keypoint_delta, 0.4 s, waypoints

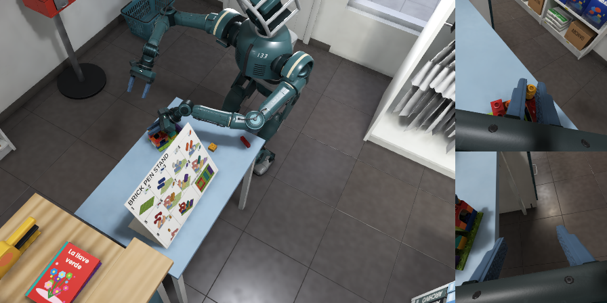R -363 1331 1174, -32 70 -64, -89 0 45, 72. L -279 1357 970, -79 58 -20, -24 1 97, 14. Base. Camera 1447, 4 84 54, 100 -5 0

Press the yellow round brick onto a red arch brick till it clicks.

R500500500500500501500500501 L498508500502500494498500506 B500500500
